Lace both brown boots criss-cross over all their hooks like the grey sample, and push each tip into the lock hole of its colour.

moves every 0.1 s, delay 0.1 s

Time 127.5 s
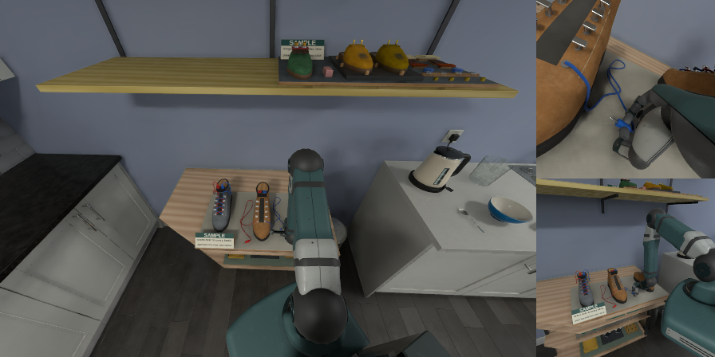C544 R514726381475596513534496594000t518536605i520556607m506544563e521590351 E475544

R500502499502509508500t500506497i500494496m500500502
R500502499501507507500t500499501i499501499m500499507
R501502500501504504500t500495501i498507500m500500508
Rt500494502i498507501m500500506
R500502500t500494502i498507501m500500506
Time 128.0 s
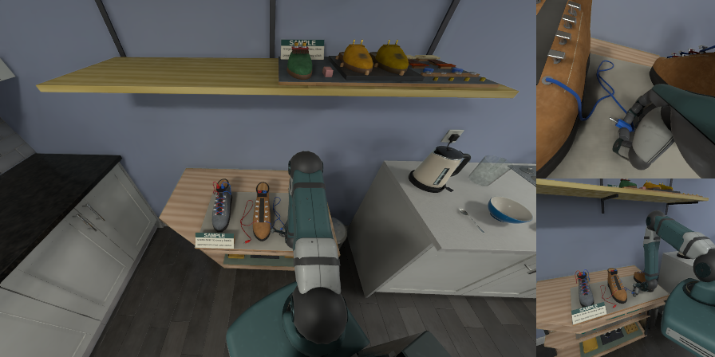C544 R514726381465591521548498588002t518535605i519559607m506544569e521592352 E475544

Rt500502502i500498501
Rt500502501
Rt500502501
Rt500503501i501495500
Ri501495500
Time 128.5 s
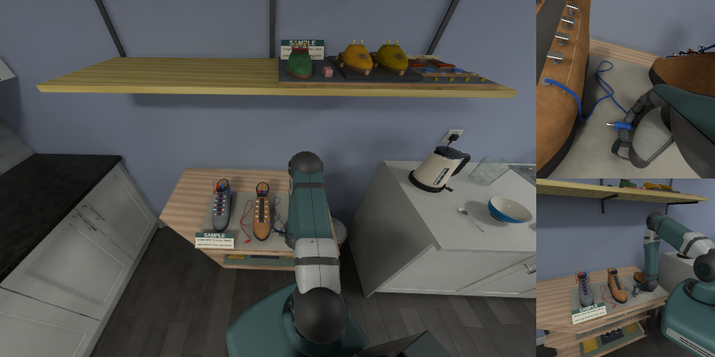C544 R513726381465591521548498587003t518534606i518561608m506544575e521592352 E475544

Rt500503500i500500499
Rt500502498i500496497m500500499
Rt500507496i501492495m500500497
R500502501t501510495i502488495
Rm500500497
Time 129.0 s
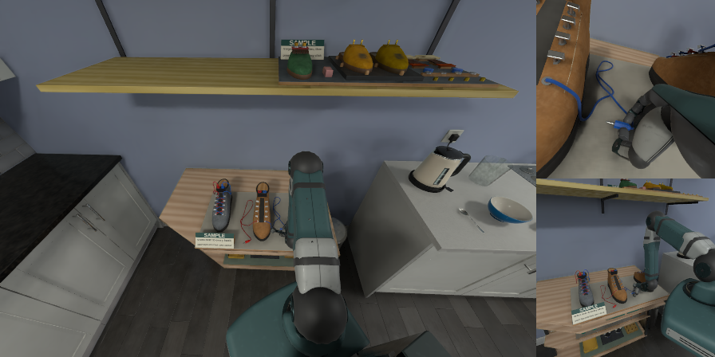C544 R513726381465591521548498587001t518535606i518559607m507544574e521592352 E475544

Rm500500497
Rm500500497
Rt501510495m500500497
hold
Rt500506497i501494497m499500500
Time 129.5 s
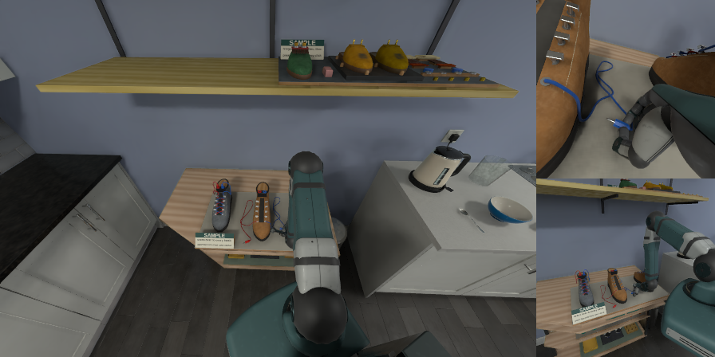C544 R514726381465591522549498587000t518536606i519557607m507544568e521592352 E475544

Rt500499500i500501499m500499503
Rt499494501i499506501m500499504
Rt499493501i499507501m500499504
Rt499493502i499507501m500500502
Rt499494501m500500502
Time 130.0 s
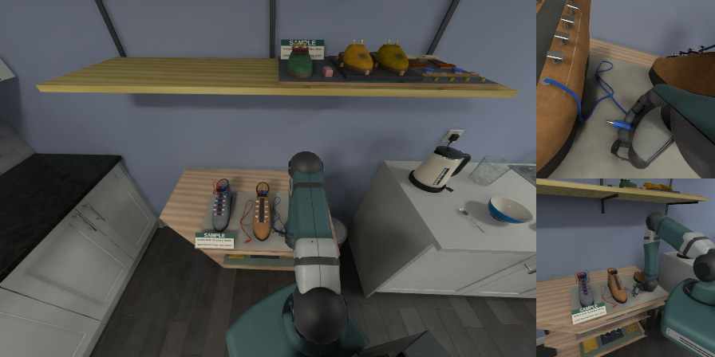C544 R513726381465591522548498587005t518532605i518562607m506543572e521592352 E475544

Ri499504500m500501502
Rt499495501
hold
Rt499497502i500501501
R498501501i500500501
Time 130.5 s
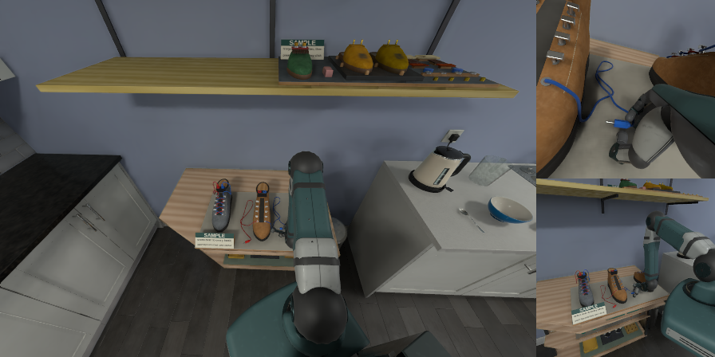C544 R513726381465591521549498587011t518529605i517566607m506543574e521592352 E475544

R496502502t499501502i500496501
R496502501500499500500t500502501i500495500
R498502501500499499500t501503501i501495500
Ri501494500
Rt501502501i501494500
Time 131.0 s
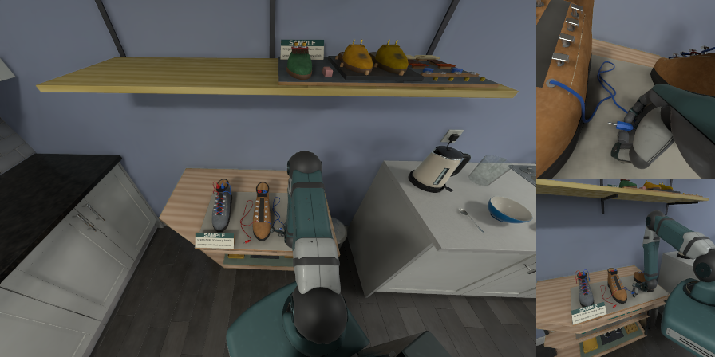C544 R512726381464591521548499588007t516531606i518562608m506544574e520592352 E475544

Rt501503500i501494499
Rt501498500i501494499
Ri500494499
Rt500502499i500497498
Rt501507498i501495496m500500497
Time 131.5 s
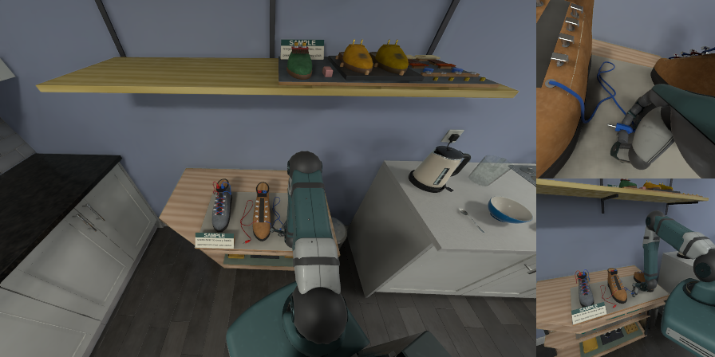C544 R512726382464591521548498588004t518530606i519555608m506544574e520592352 E475544

R499502499t501512496i502491494
Rt501511496m500500497
Ri502490495m500500497
Rt501510495m500500497
Rm500500497
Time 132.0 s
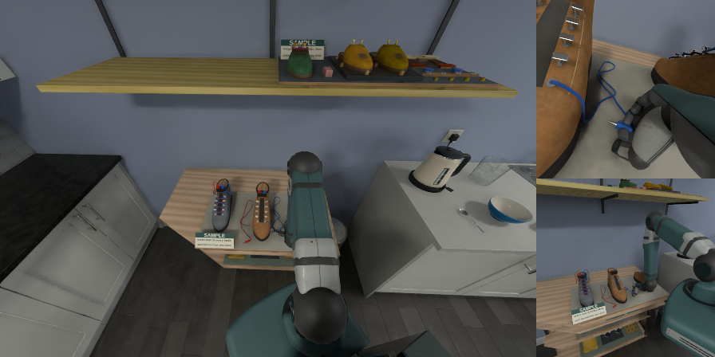C544 R512726381464591521548498588000t518534606i520555607m506544570e520592352 E475544

Rt500511495i500489494m500500497
hold
Rm500500497
hold
Rm500500497
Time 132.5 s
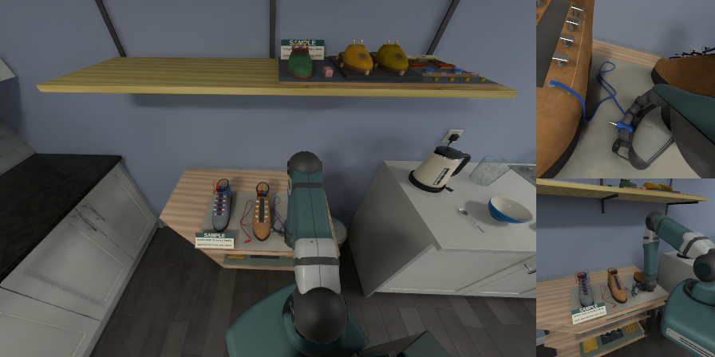C544 R512726381464591521548498588000t518534606i520555608m506544566e520592352 E475544

hold
R500501500t501513494i501487493m500501498
R500498500499498498500t502517491i502484490
R501494501499496496500t502518490i503483489
R502487501499494494500t501517491i502484490
R501480500499492492500t501512493i502488493m500501499
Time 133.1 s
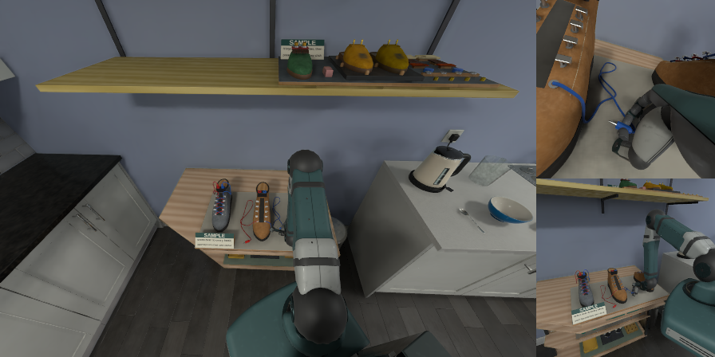C544 R513725381467592519544498590000t518535607i519555608m506545563e520591351 E475544

R498474499500489490500t501509495i502491495
R493471497500486489500
R485472493500485490500
R477476490501484491500
R469479492502484493500
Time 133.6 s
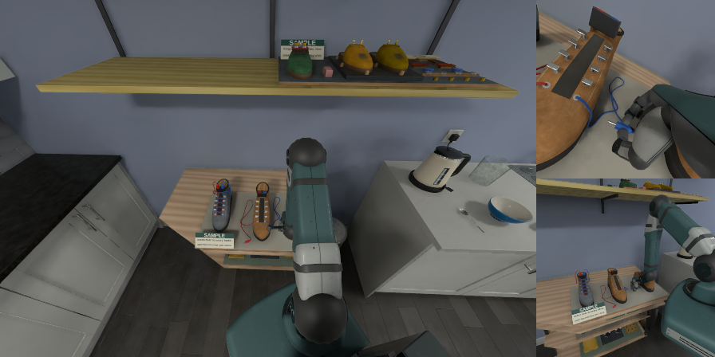C544 R510711379480597513522492597001t518534607i520555608m506546562e518576344 E475544

R465480496503484495500
R462482503504486497500
R461486508504488499500
R459491508504489500500
R458495504504490501500
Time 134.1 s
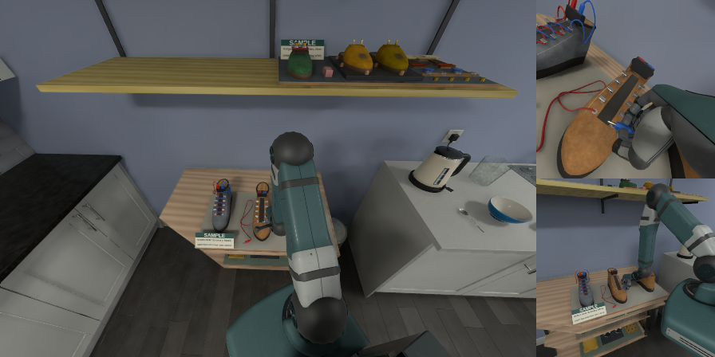C544 R492702380484598515497485599001t518534607i520555608m506546562e507568337 E475544

R457499501503490502500
R457503501502491502500
R459508505502492502500
R461511509501493501500
R465506518501494501500m500499501
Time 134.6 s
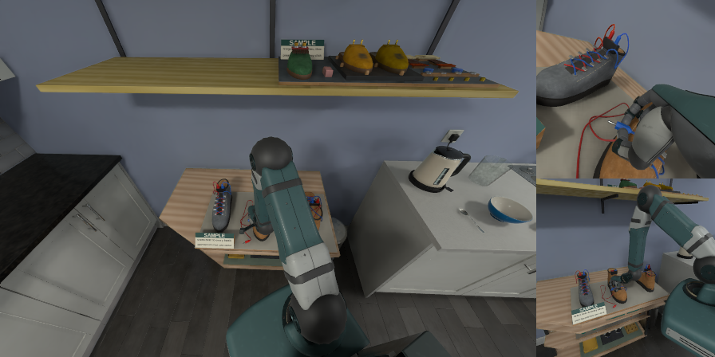C544 R471704382479597516481480596001t518534607i520555608m506546562e496571336 E475544

R471501526t501511495i501489494
R481505532t501513493i501488492
R491511534500501500500t501514492i502486491
R503509536500504500500t502516491i503485490
R511500534500505501500t502518490i503484489
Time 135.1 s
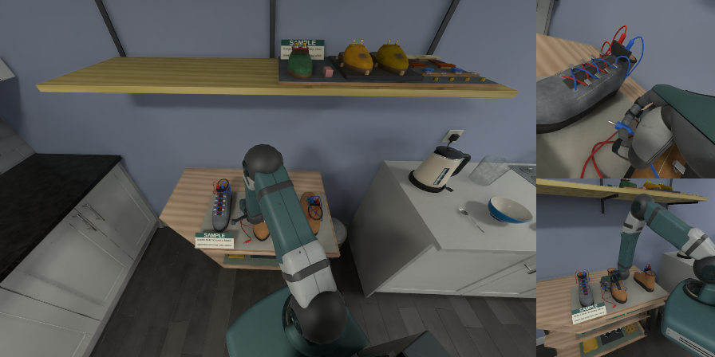C544 R460708397479596516478480596000t518534607i519555608m506545563e491578339 E475544

R514484522501505501500t502519489i503483488
R513469508t502515492i503486491m500501499
R511462495500502500500t501510495i502490494
R511464486t501509496i502491495
R515469481499503501500t501510495i502490494
